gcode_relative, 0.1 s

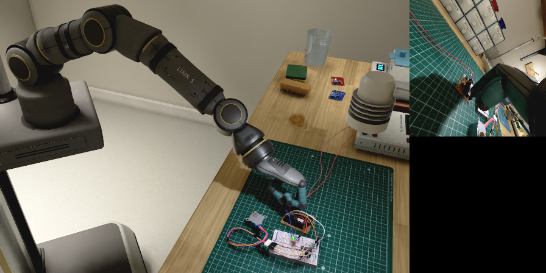R 462 -548 28, 0 -35 -94, 57 -77 29, 0, tips 18 37 68, 14 41 105, 5 37 63. Camera 117 -951 559, 31 76 -58, 93 -38 0

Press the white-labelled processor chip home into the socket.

G4 P0
